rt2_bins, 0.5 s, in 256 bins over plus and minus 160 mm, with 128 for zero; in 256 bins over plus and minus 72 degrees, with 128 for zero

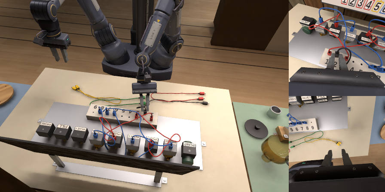R 413 -298 256, 0 -1 -100, -1 -100 1, 31. L 520 107 105, 65 15 -75, 23 -97 0, 13. Base. Camera 1043 158 797, -65 -7 -75, -14 99 3

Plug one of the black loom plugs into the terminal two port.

0 128 128 128 128 128 128 184 132 125 118 129 125 130 255 128 128 128
